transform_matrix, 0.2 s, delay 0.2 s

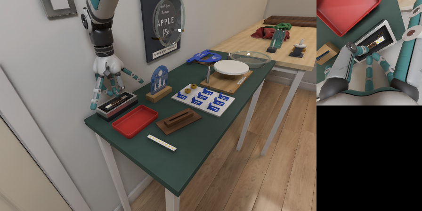R 768 63 79, 0 0 -100, 95 31 0, 14, tips 0 -16 145, 112 -37 130, 9 12 145, -8 12 145, -111 -36 131. Camera 205 201 398, 71 -41 -57, -53 -84 -5
matrix: -0.312 0.950 -0.005 0.768 0.950 0.312 0.003 0.063 0.004 -0.003 -1.000 0.079; gripper: 0.014; thumb: 0.000 -0.016 0.145; index: 0.112 -0.037 0.130; middle: 0.009 0.012 0.145; ring: -0.008 0.012 0.145; little: -0.111 -0.036 0.131

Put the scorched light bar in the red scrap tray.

matrix: -0.319 0.948 -0.001 0.770 0.948 0.319 0.005 0.063 0.006 0.001 -1.000 0.071; gripper: 0.022; thumb: 0.000 -0.019 0.147; middle: 0.011 0.015 0.146; ring: -0.011 0.016 0.146; little: -0.113 -0.037 0.129
